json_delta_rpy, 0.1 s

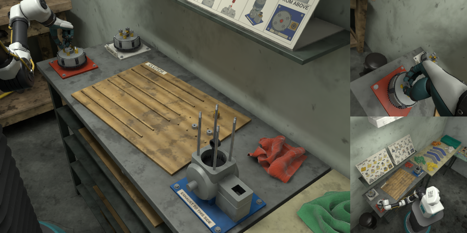R 517 -343 99, 0 1 -100, 73 -69 -1, 9, tips 14 35 124, 24 59 125, 6 58 124, -10 41 58, -22 41 53. Base. Camera -883 -508 759, 77 -17 -61, -21 -98 0

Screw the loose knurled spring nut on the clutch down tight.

{"arm": {"position": {"x": -0.3, "y": 0.2, "z": 0.3}, "rotation": {"roll": 0.0, "pitch": 0.0, "yaw": -12.0}, "grip": 0.00, "index": {"index_x": -0.6, "index_y": -1.1, "index_z": -0.2}, "middle": {"middle_x": 0.4, "middle_y": 1.1, "middle_z": 0.0}}}
